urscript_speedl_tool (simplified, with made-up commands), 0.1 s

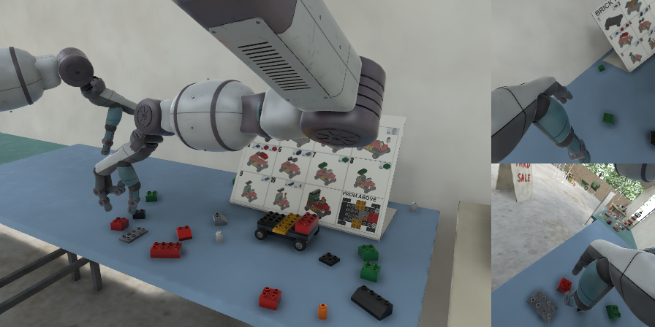R -317 387 847, -1 100 0, -96 0 26, 27, tips 21 25 153, 22 91 155, 9 54 93. L -344 283 1049, -1 100 0, -64 -1 -77, 119, tips 21 14 152, 30 -130 154, 6 -130 154. Base. Camera 447, 0 31 95, 100 1 0

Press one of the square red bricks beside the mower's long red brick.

right: speedl(in_tool([0.014, 0.010, 0.098, 0.02, -0.05, 0.03]), a=5)
right: rq_move(198)
right: set_thumb([0.000, 0.000, 0.000])
right: set_index([0.000, 0.000, 0.000])
right: set_middle([0.000, 0.000, 0.000])
left: speedl(in_tool([0.000, 0.000, 0.000, 0.00, 0.00, 0.00]), a=5)
left: rq_move(0)
left: set_thumb([0.000, 0.000, 0.000])
left: set_index([0.000, 0.000, 0.000])
left: set_middle([0.000, 0.000, 0.000])
set_base([0.000, 0.000, 0.00])
